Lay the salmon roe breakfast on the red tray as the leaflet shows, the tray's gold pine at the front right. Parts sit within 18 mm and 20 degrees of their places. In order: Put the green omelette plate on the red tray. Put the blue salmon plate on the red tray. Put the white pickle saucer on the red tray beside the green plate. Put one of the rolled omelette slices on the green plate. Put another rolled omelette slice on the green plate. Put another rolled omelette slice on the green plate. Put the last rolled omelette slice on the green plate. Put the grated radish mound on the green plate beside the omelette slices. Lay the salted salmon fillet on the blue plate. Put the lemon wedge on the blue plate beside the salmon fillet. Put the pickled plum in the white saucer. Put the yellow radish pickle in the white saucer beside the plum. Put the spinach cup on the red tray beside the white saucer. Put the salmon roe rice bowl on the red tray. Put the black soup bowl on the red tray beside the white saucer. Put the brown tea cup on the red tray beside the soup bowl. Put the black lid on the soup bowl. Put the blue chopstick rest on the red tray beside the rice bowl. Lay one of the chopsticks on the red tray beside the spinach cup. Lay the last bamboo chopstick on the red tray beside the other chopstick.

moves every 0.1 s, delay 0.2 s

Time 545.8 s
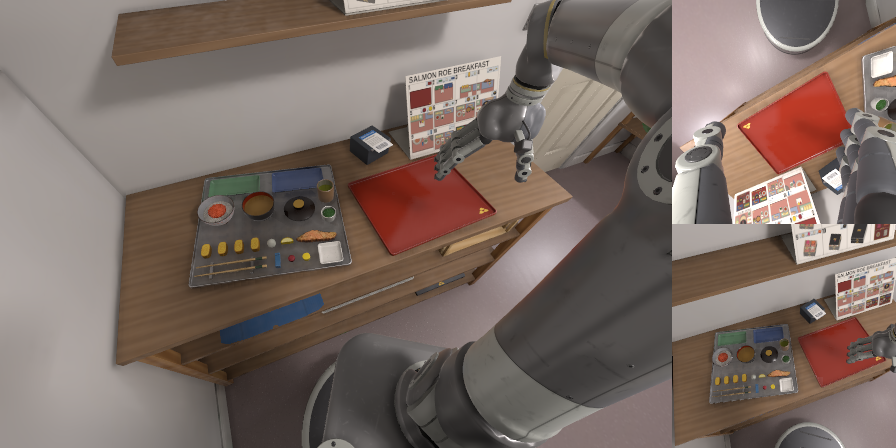C555 R583613368500600500402500519152t500408676i530590678m500590678r470590678e556525275

hold
R498502502
R494504504
R488509509500499500500
R481514515500498500500
R473521521500496500500
R467526526500492500500
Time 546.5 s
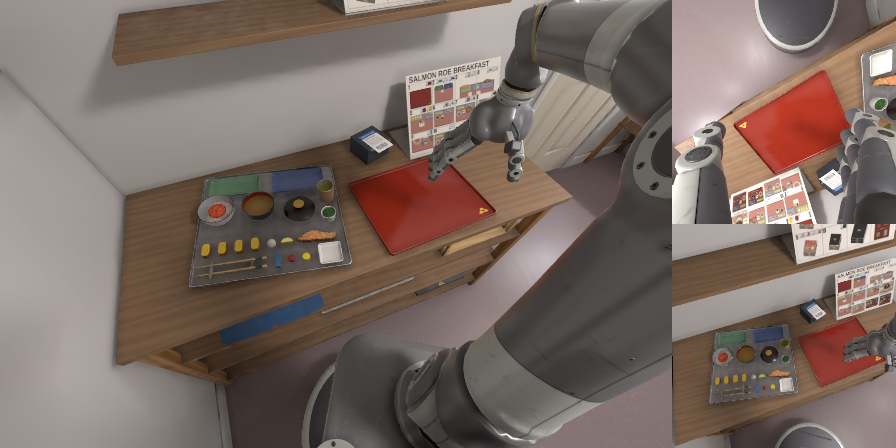C555 R579616371500600500402500518152t500408676i530590678m500590678r470590678e557525276

R462529529500490500500
R459530531501490500500
R459531532501489500500
R459531532501489500500
R458532532501489500500
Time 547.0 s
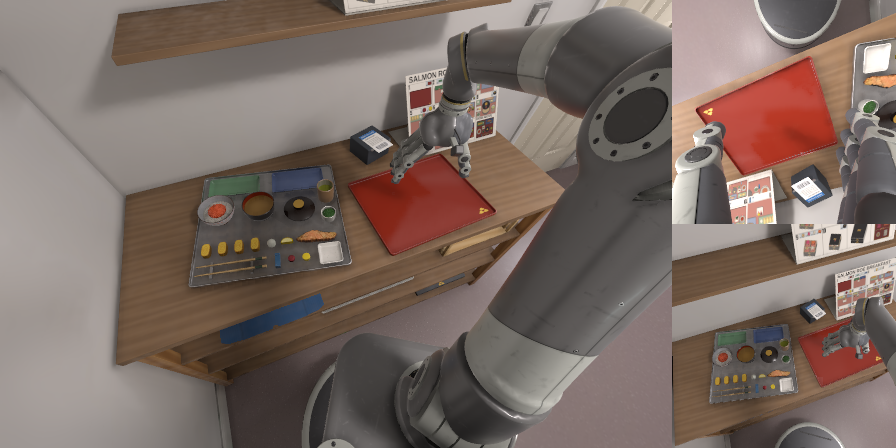C555 R559631386501600499400501502152t500408676i530590678m500590678r470590678e561531291

R458532532501489501500
R461529530501490501500
R466526527502491500500
R473523521502493500500
R482520514
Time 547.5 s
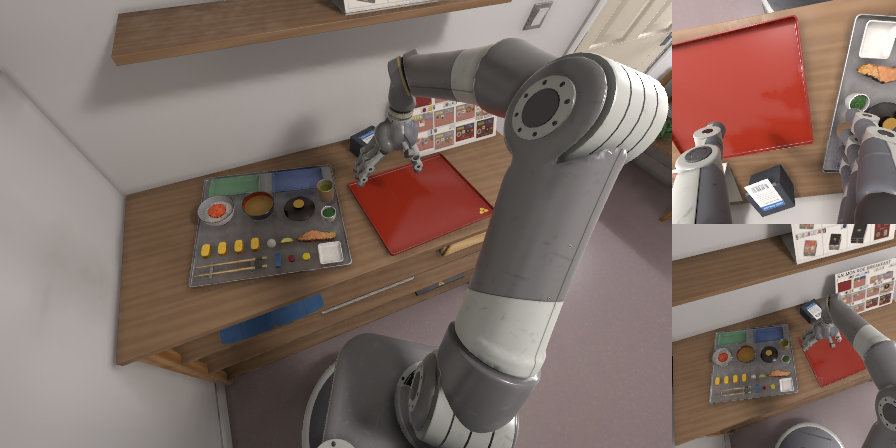C555 R537649404500600499402500482152t500408676i530590678m500590678r470590678e560543313

R491514508501499501500
R497507503
R500502500
hold
hold
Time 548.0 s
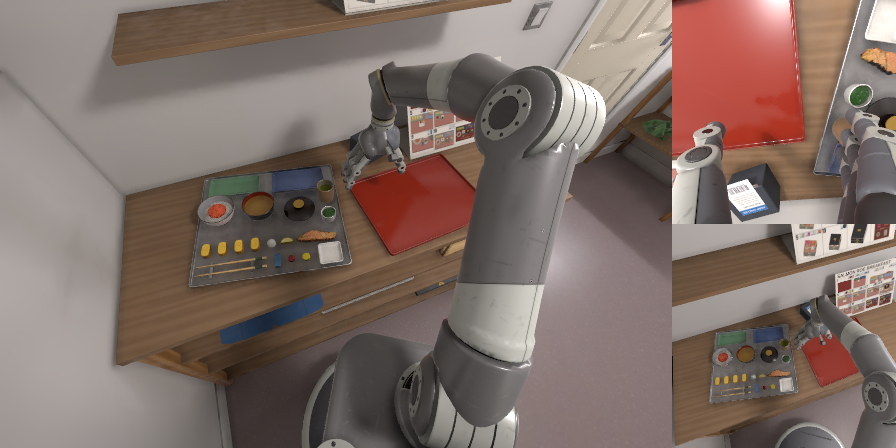C555 R530657409500600500403500478152t500408676i530590678m500590678r470590678e557551322

hold
B502500504
B506500516
B512500531
R498501500 B517501544
R498501500 B522501556
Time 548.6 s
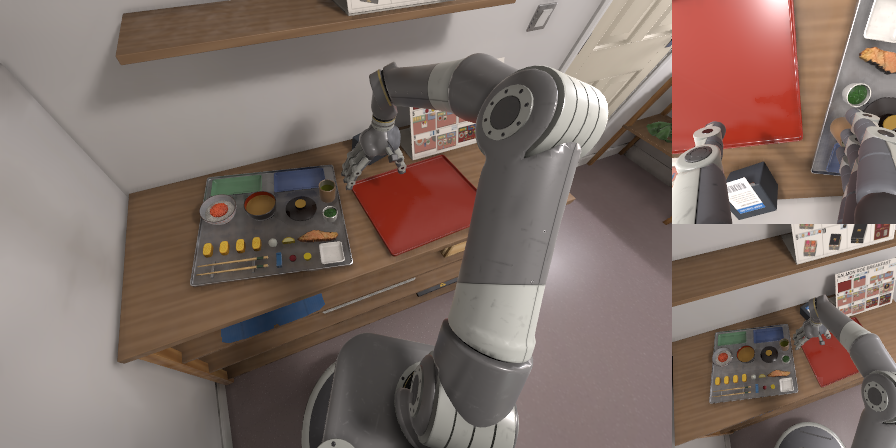C555 R530657409500600500403500478152t500408676i530590678m500590678r470590678e558550322

R498500500 B525501563
R499500501500499499500 B527502568
B527502571
B526502566
B524501560
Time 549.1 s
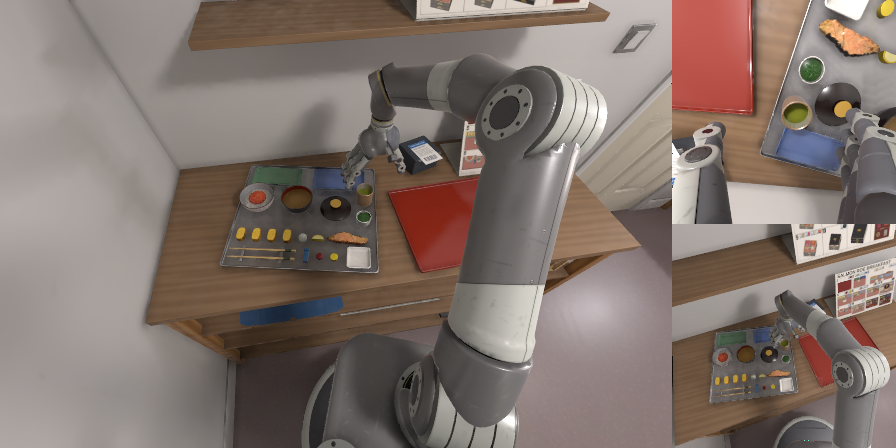C555 R529657409500600500403500477152t500408676i530590678m500590678r470590678e557551322

B521501551
B516501540
R501499499 B510501527
B504500512
R503499499500501501500
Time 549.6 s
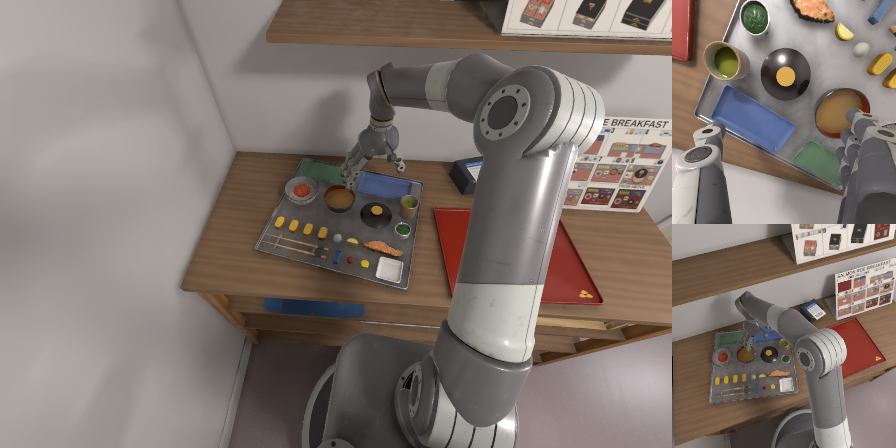C555 R529657409501600500403501477152t500408676i530590678m500590678r470590678e557551322

hold
R500500500500500500500
hold
hold
hold
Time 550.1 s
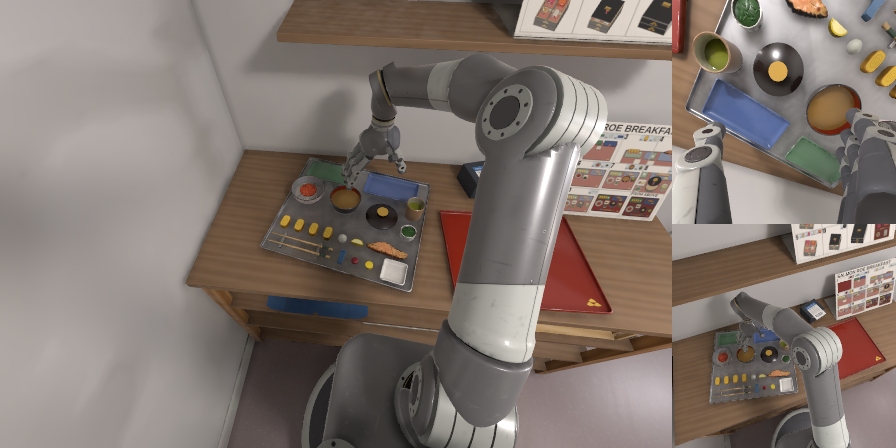C555 R530657409500600500403500477152t500408676i530590678m500590678r470590678e557550322

R498500502t500507500i500493500m500493500r500493500
R494501505t500512500i500488500m500488500r500488500
R491502509500504500500i500489500m500489500r500489500
R488503512500509500500t500509499i500490499m500490499r500490499
R487503513500516500500t500507499i500489499m500489499r500489499
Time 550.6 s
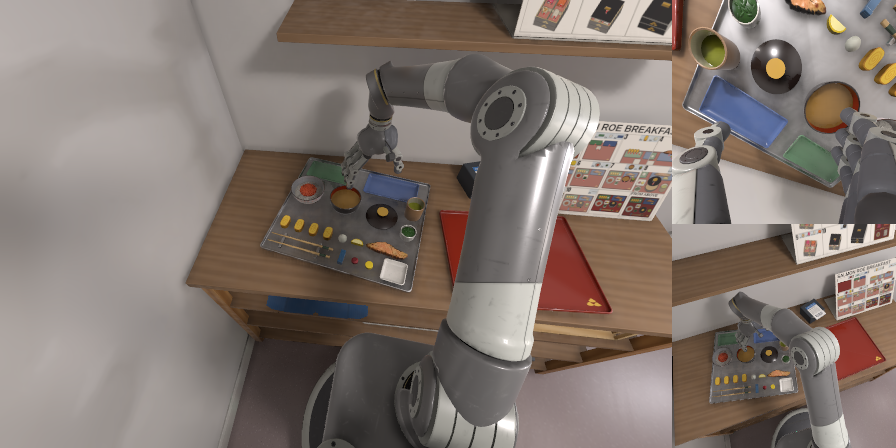C555 R528657411500600500402500478141t500416677i530581679m500581679r470581679e557551323

R487503513500523500500t500507500i500489500m500489500r500489500
R486502513500528500500t500507500i500488500m500488500r500488500
R485503513500531500500t500507500i500488500m500488500r500488500
R486503514501531500500t500508500i500495500m500495500r500495500
R486503514501530500500t500509499i500496500m500496500r500496500
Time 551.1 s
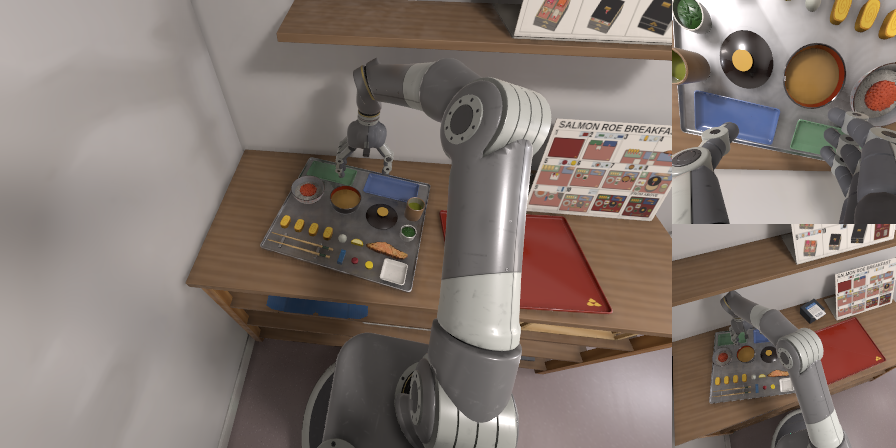C555 R520659418500600499402500520114t500427676i530564678m500564678r470564678e550557329

R486503513500531500500t500509499i500498500m500498500r500498500
R486504513500531500500t500499500
R486504514501531500500t500507501i500493500m500493500r500493500
R486504514501531500500t500504500i500499500m500499500r500499500
R486505513500531500500t500510500i500496500m500496500r500496500
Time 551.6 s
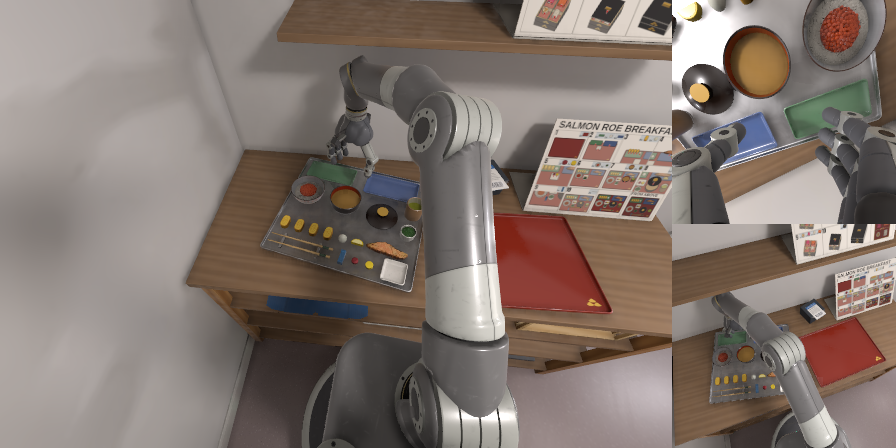C555 R513661426500600499431501572100t500435676i530558678m500558678r470558678e541564334

R487506513500531500500t500502499i500502500m500502500r500502500
R487508513501530500500i500502500m500502500r500502500
R487509513501530500500
R488510512500531500500t500499500
R489512511500530500500
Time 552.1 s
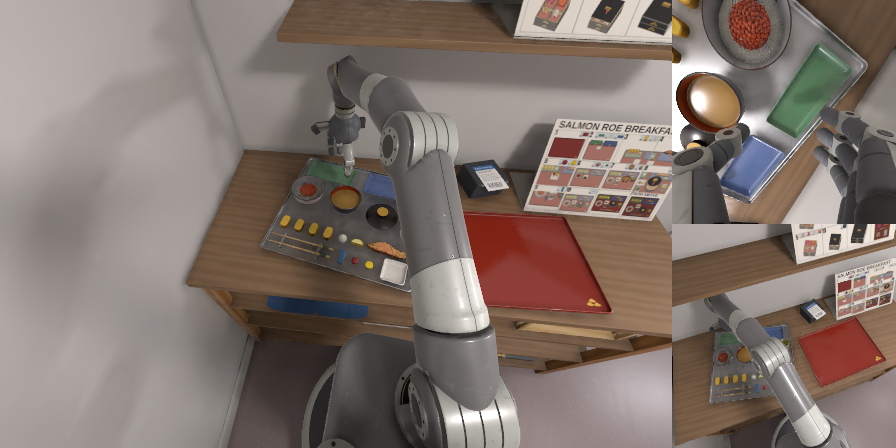C555 R505664433500600500485501599092t500441676i530556678m500556678r470556678e531574340

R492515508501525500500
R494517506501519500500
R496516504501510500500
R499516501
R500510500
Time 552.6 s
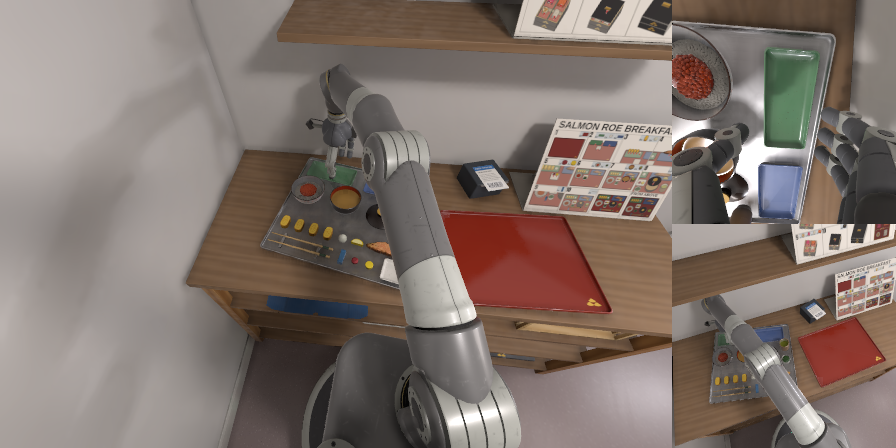C555 R500672438500600499532500595094t500440676i530557678m500557678r470557678e525586344

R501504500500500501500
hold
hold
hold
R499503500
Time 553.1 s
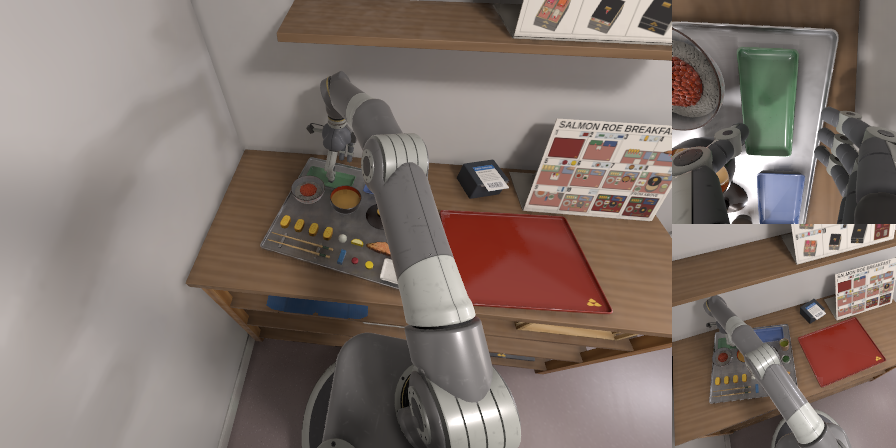C555 R500676438500600500533500595094t500440676i530557678m500557678r470557678e525588345

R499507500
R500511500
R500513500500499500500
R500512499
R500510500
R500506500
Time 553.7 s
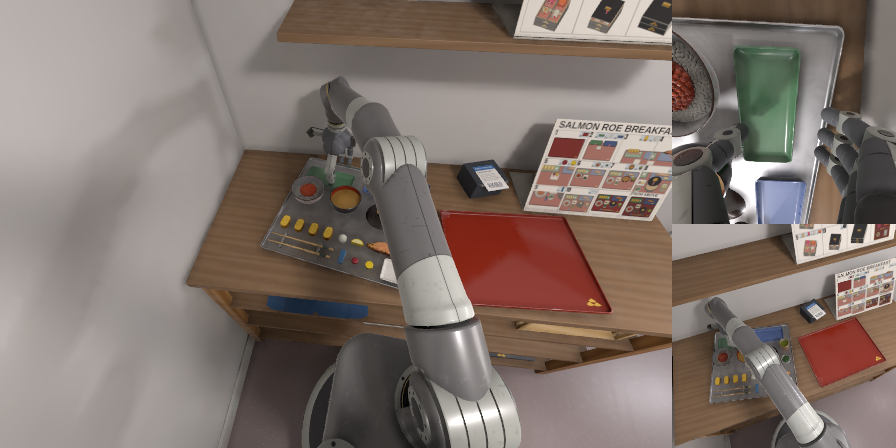C555 R500680438500600499532501595094t500440676i530557678m500557678r470557678e525590345

R500504499
R499504497
R498504495
R498504494
R498504494
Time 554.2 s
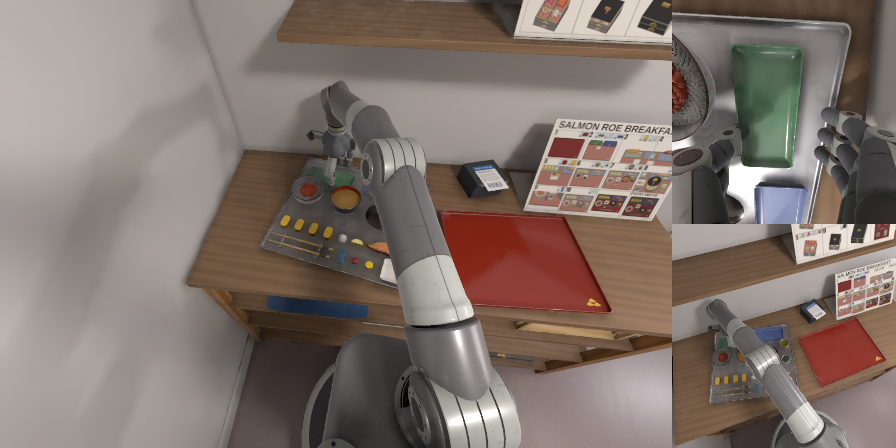C555 R500682438499600499532501595093t500441675i530557678m500557678r470557678e525590346

R499505497t500498501
R500507500
R500508502t500498501
R500506502t500499500
hold
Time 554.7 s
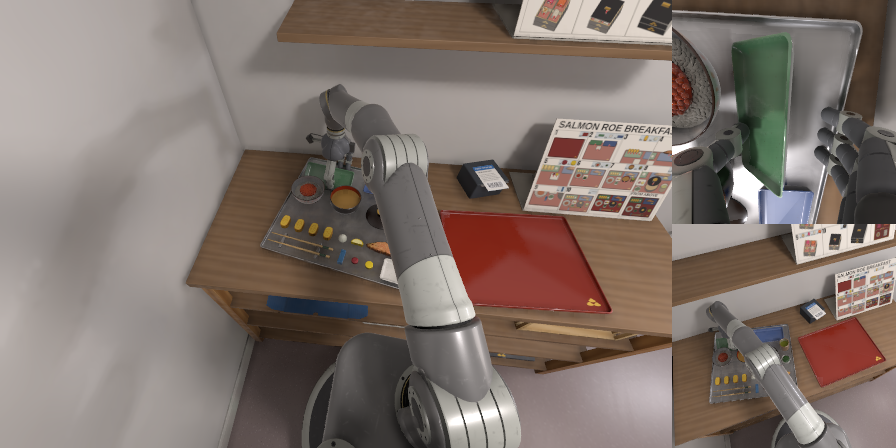C555 R499684436499600499532501595094t500440676i530557678m500557678r470557678e525588345

Rt500502500
hold
Rt500503500
Rt500502500i500496500m500496500r500496500
hold
Rt500506500i500498500m500498500r500498500
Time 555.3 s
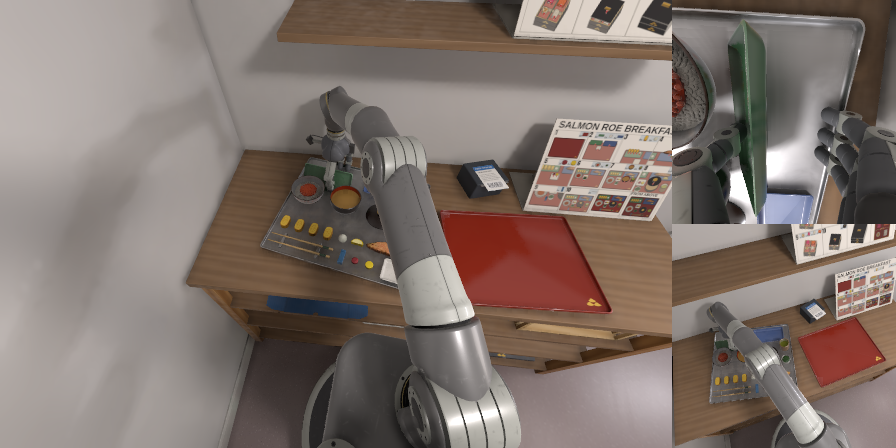C555 R499685436500600499532501595096t500438676i530557678m500557678r470557678e525589345

Rt500507500i500499500m500499500r500499500
Rt500507500
hold
hold
hold
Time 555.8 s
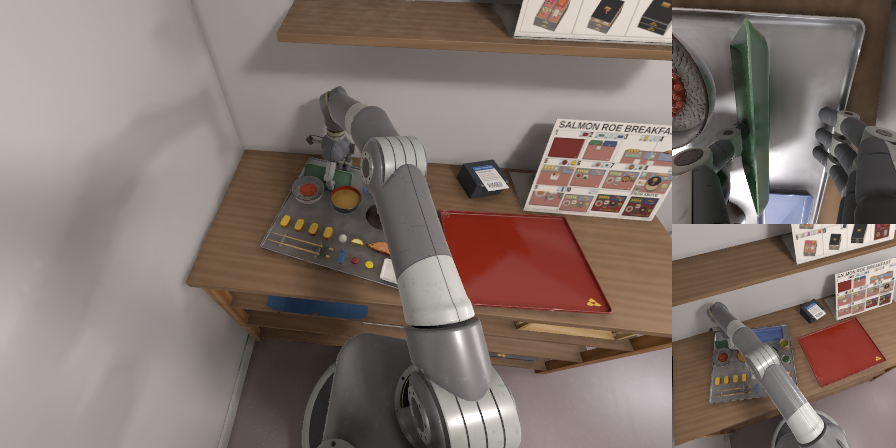C555 R499685436500600499532501595090t500441676i530554678m500554678r470554678e525589345

hold
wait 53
R501496500
R501490500
R500479501
R500469500t500505500i500496500m500496500r500496500
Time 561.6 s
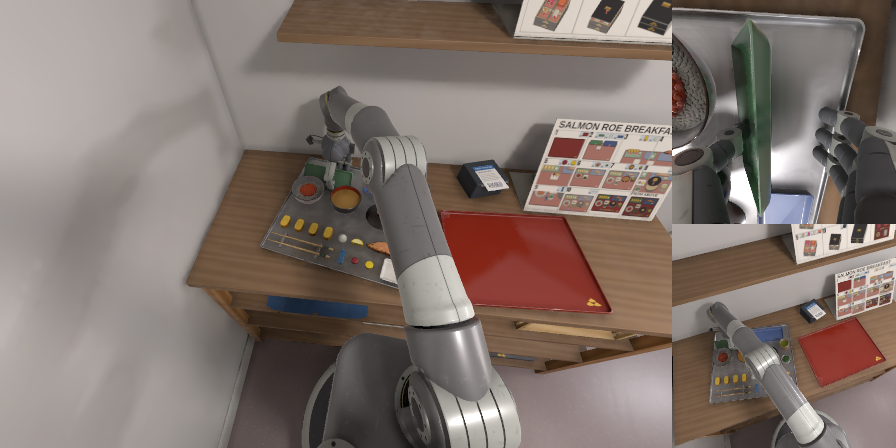C555 R499685436500600499532501595088t500442676i530554678m500554678r470554678e525589345

R502457499t500505500r500495500
R508451496t500506500i500495500m500495500r500495500e508476491
R524458488500499500500t500505500i500495500m500495500r500495500
R540470480500498500500t500504500i500497500m500497500r500498500
R550481475500497500500t500511499i500494500m500494500r500494500
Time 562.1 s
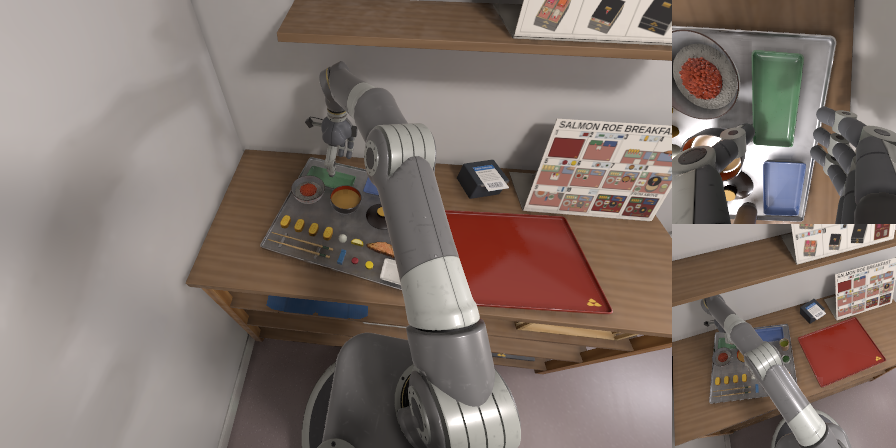C555 R501666436500600500532500595079t500449676i530550678m500550678r470550678e527579342

R553490473499497500500t500503500i500498500m500498500r500498500
R554497473499497500500t500499500
R554499474499497500500
R554500474499496499500
R554500474499496499500
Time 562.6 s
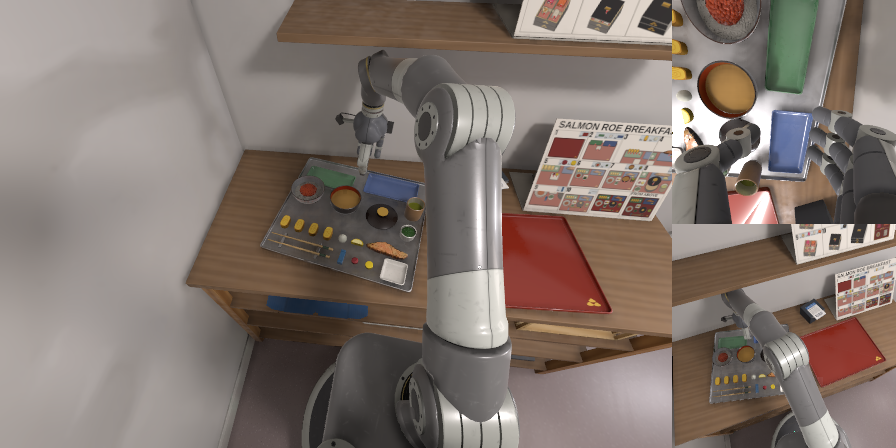C555 R527656422499600501526499596067t500455676i530545678m500545678r470546678e542557329

R554500473499497500500
R554499473499497500500
R554499474500497500500
R554500474500497500500
R553500473499496499500
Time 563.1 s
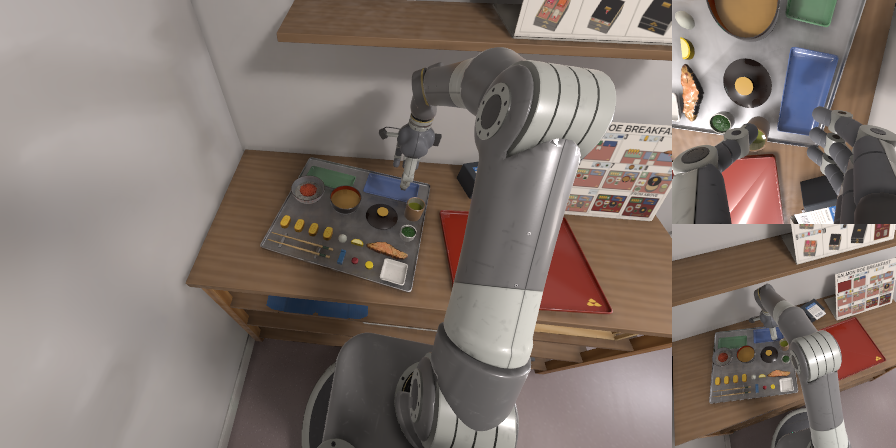C555 R557656407500600500520500598070t500452676i530546678m500546678r470546678e555546317

R553500473499496499500
R554500474499497500500
R554500474499497500500
R554501474500497500500
R552504474500497500500e522500487
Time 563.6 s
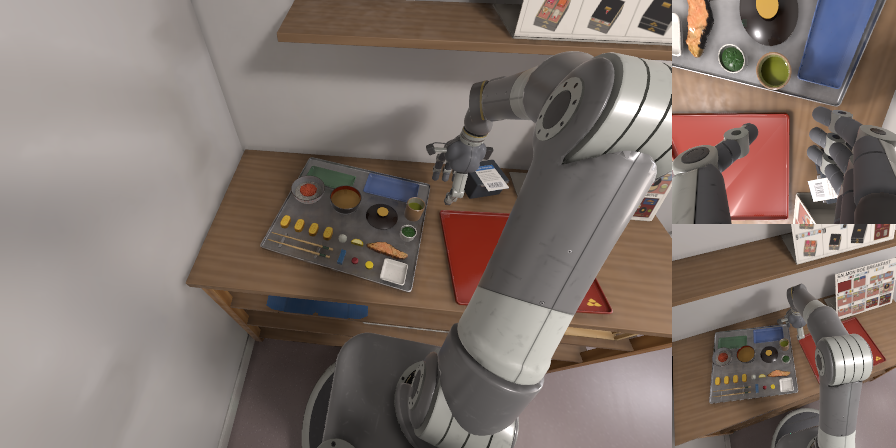C555 R587656392500600500513500599070t500452676i530546678m500546678r470546678e566541308

R550512475500497500500e524504491
R545522478
R528534486500499499500
R510541495
R501536499
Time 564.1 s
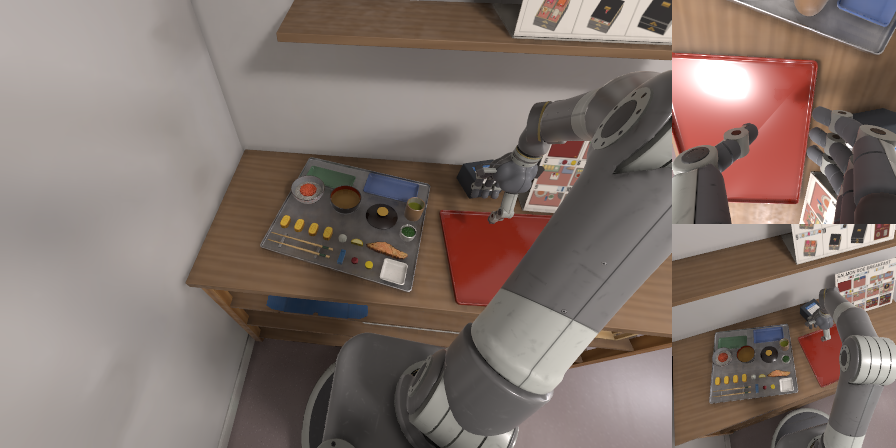C555 R615662378499600500507500600070t500452676i530546678m500546678r470546678e578542302

R499526500
R500514500
R499506500500500500500
R499502500
hold
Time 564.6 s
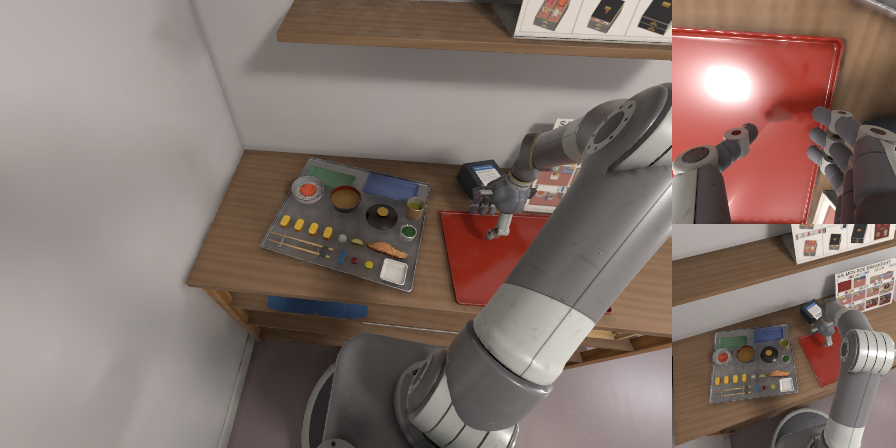C555 R618678377500600500506500600070t500452676i530546678m500546678r470546678e583548307

hold
R500494500t500496500i500504500m500504500r500504500
R500487501t500487500i500513500m500513500r500512500
R499476501t500487500i500513500m500513500r500513500
R495468502
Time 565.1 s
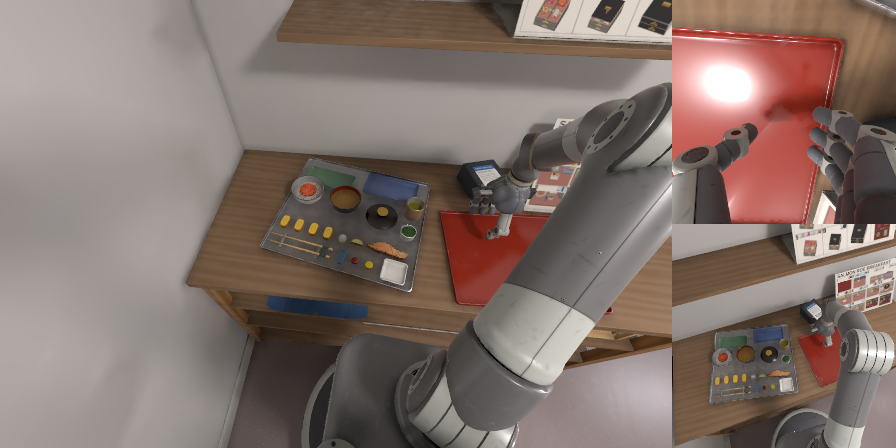C555 R618677377500600500506500600073t500451676i530547678m500547678r470548678e583548307

R482462508500501500500r500504500
R468462515500502500500
R455471520499503500500
R447482524499504500500
R444492526499504500500
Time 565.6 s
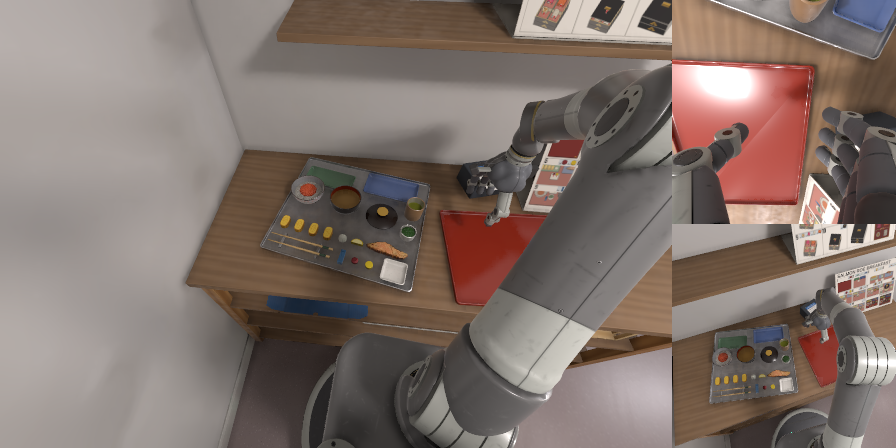C555 R608658382500600501509499600096t500439676i530559678m500559678r470559678e575541303

R443498526500503500500
R443500526500503500500
R444500525500504501500
R443500526500504501500
R443500526500504500500
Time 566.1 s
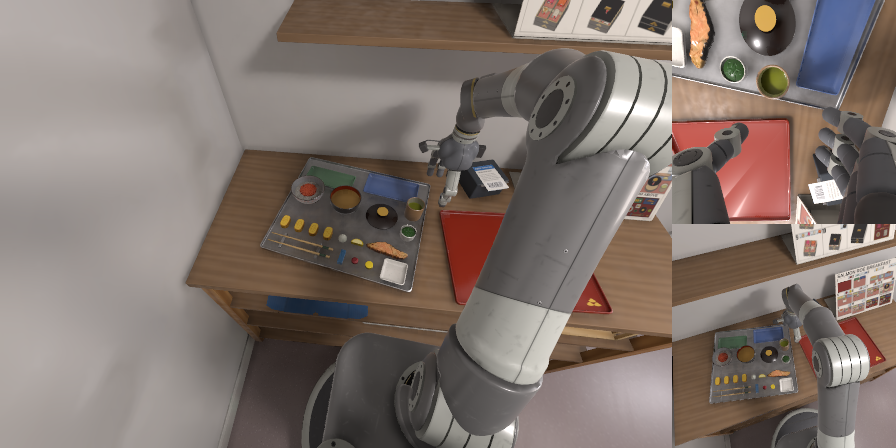C555 R576655396501600500516500599096t500439676i530559678m500559678r470559678e563541309

R443500526501504500500
R443500525501503500500
R444500526500503500500
R443500526500504501500
R443501526501504501500
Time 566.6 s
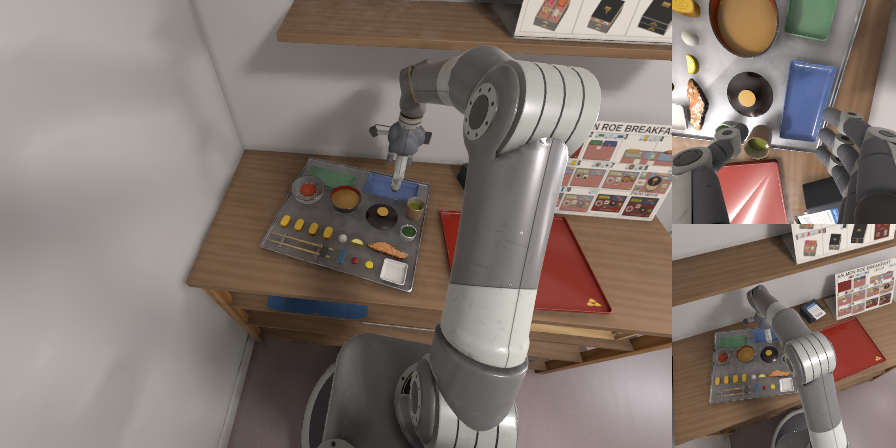C555 R545655411501600500523500597096t500439676i530559678m500559678r470559678e551547319

R444502525501504500500e477524522
R444507525500503500500
R446514525501503500500
R456523521501503500500
R468530514
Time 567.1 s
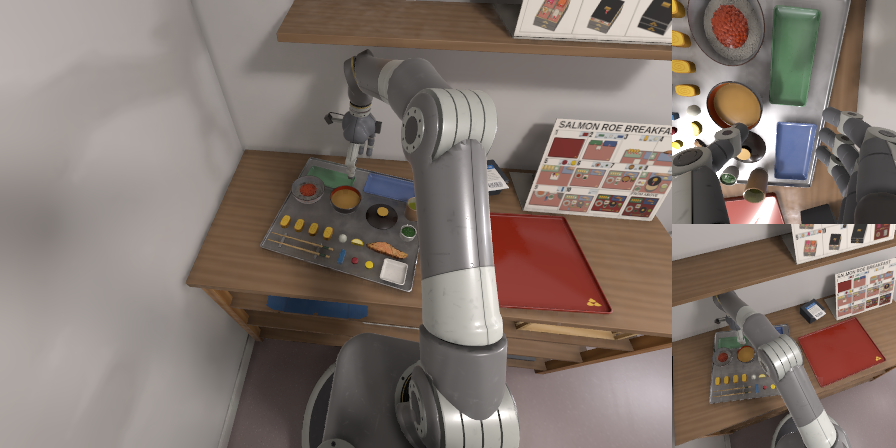C555 R513657425500600499531501595096t500439676i530559678m500559678r470559678e537560332

R484531508
R496526503501500501500
R501516500
R501507500
hold
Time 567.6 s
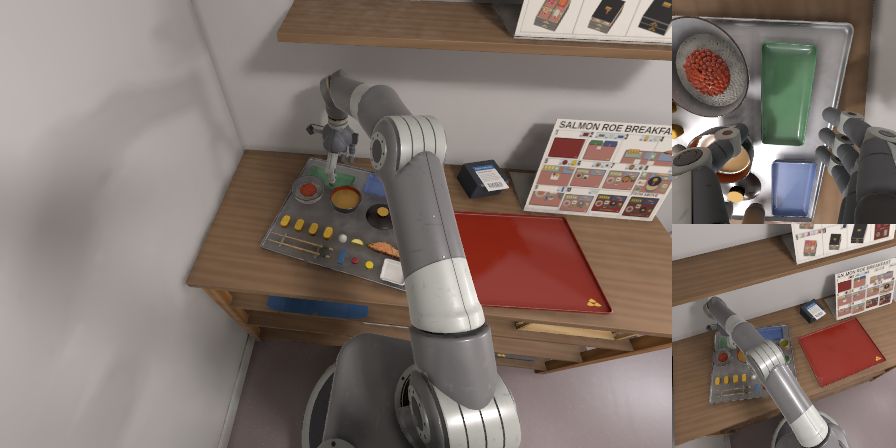C555 R501672431500600499533501594096t500439676i530559678m500559678r470559678e528576340

hold
hold
R501505500t500497500i500502500m500502500r500502500
R500511501
R500519502500501500500t500498500
R500523502
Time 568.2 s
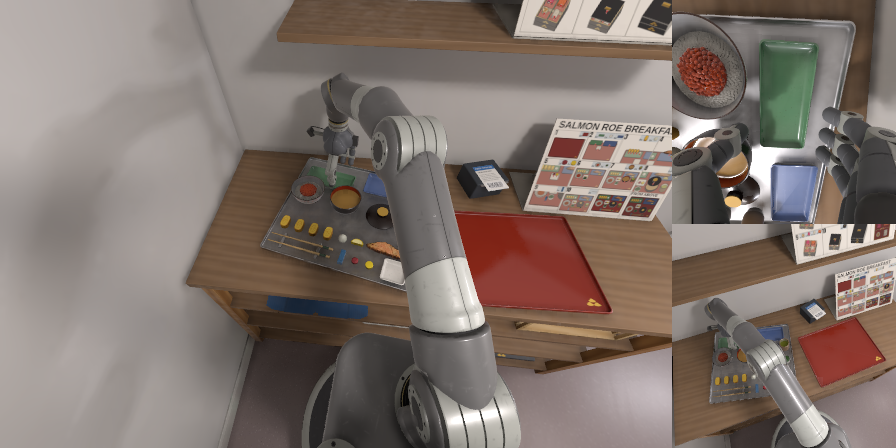C555 R501674431500600500533500594097t500439676i530559678m500559678r470559678e528576340

R500521500
R500515500
R500509500
R500505500
hold
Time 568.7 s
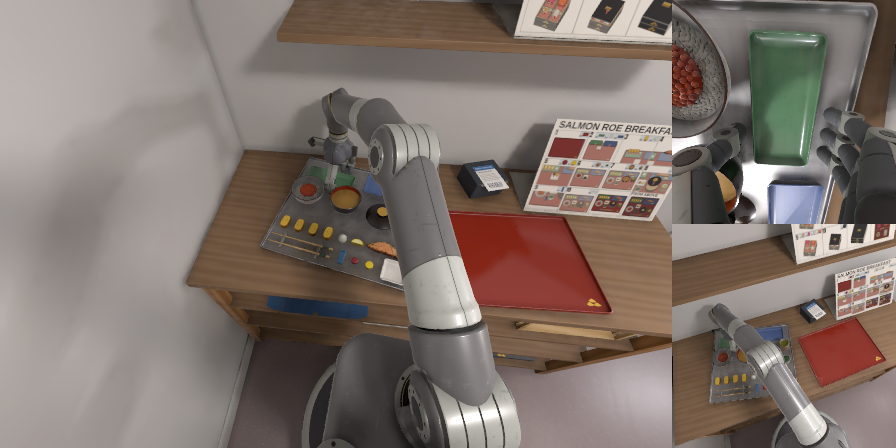C555 R501684431500600499534501594100t500437676i530560678m500560678r470560678e527581343

hold
Rt500510500i500491500m500491500r500491500
Rt500513500i500488500m500488500r500488500
Ri500488500m500488500r500488500
Rt500495500i500495500m500495500r500495500
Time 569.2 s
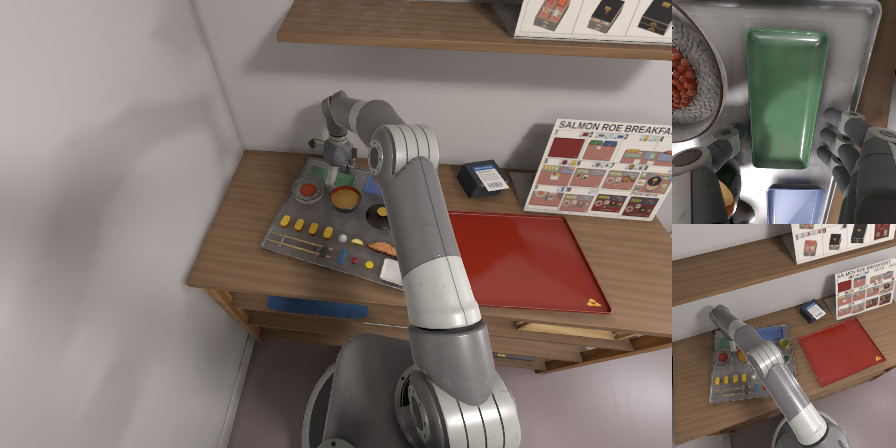C555 R501686431500600500534500594098t500439676i530559678m500559678r470560678e527582343

Rt500493500i500499500m500499500r500499500
Rt500501500i500497500m500497500r500497500
Rt500512500i500493500m500493500r500493500
Rt500519498i500490499m500490499r500490499
Ri500491499m500491499r500491499
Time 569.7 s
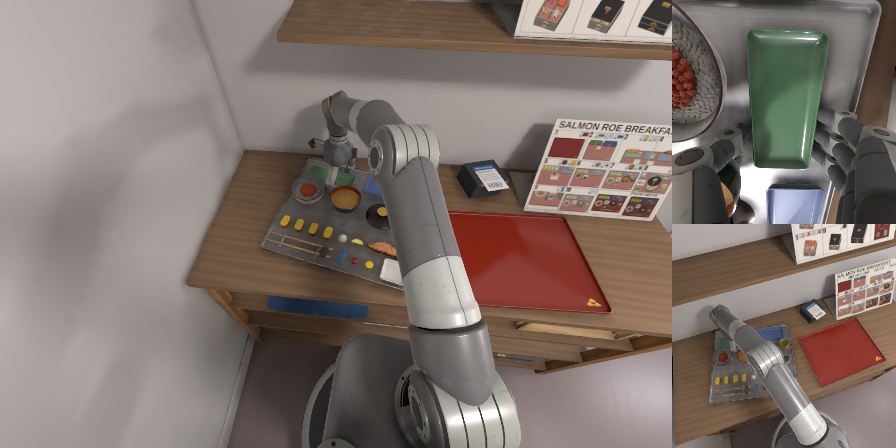C555 R501685432500600500534500594086t500442676i530550678m500551678r470551678e527582343

Rt500519498i500486499m500486499r500487499
Rt500519498r500486499
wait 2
R501498501
R501494502
R502490506
R503488507
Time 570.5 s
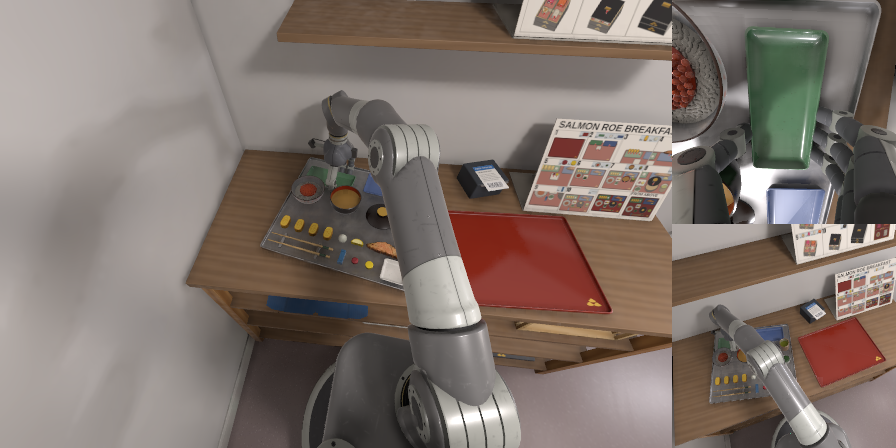C555 R501685432500600500534500594078t500446676i530547678m500547678r470547678e527582343

R502488505
R501486502
R500477500
R500466499
R501454500
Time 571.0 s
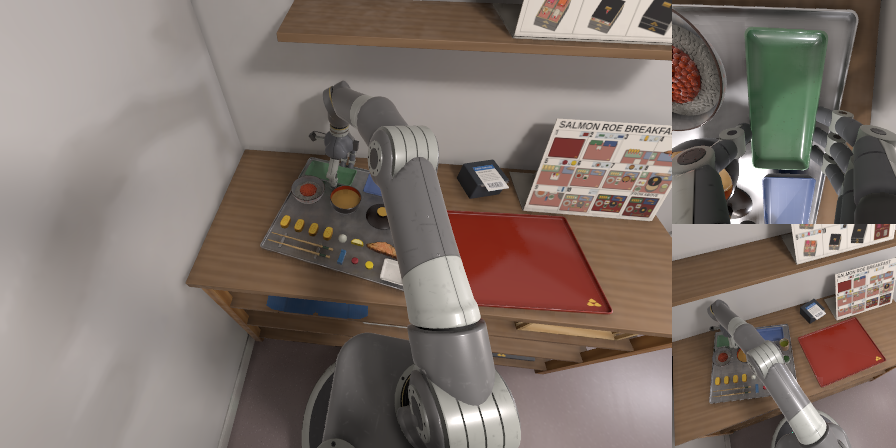C555 R502679434500600500534500594078t500446676i530547678m500547678r470547678e527582343

R506450498
R524463489500499500500
R544481479
R554493474500498501500
R556497474500496501500
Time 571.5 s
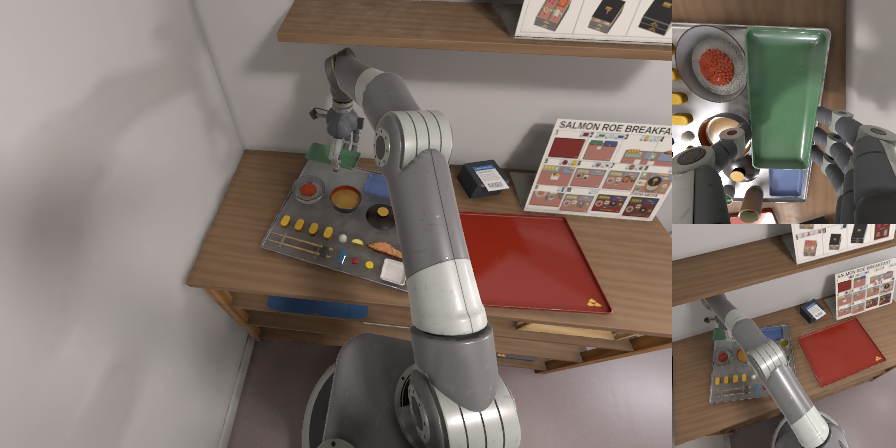C555 R507658432500600500533500594078t500446676i530547678m500547678r470547678e530570337

R555499473499496500500
R554499473499496500500e529478480
R554499474499496500500e528481480
R556499474499496500500e525483481
R555499474499497500500e523485481
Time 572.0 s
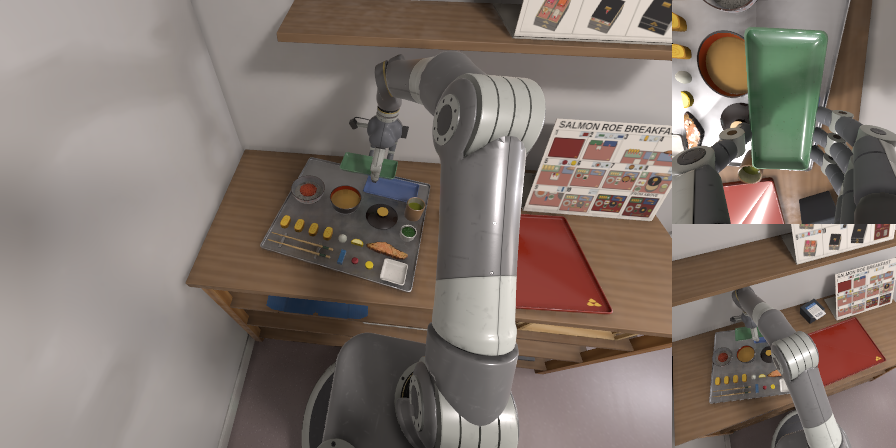C555 R537656417500600501527500596078t500446676i530547678m500547678r470547678e547552325

R555499474500497500500e522487481
R555499474500496500500e521489481
R555499473499496500500e521491483
R554499474499496500500e520493484
R554500474500496500500e519494485
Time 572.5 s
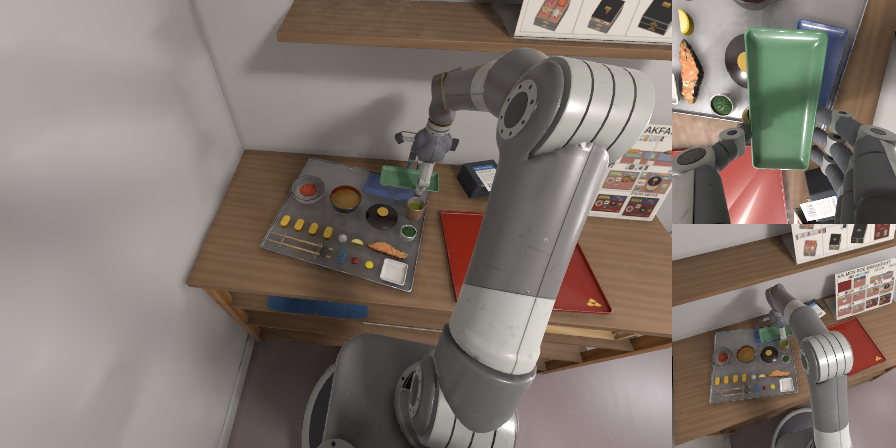C555 R568656403500600501519499598078t500446676i530547678m500547678r470547678e560544314

R555499474500496499500e519495485
R555499473499497499500
R555499474499497500500
R553501475500497500500
R548510477500498500500
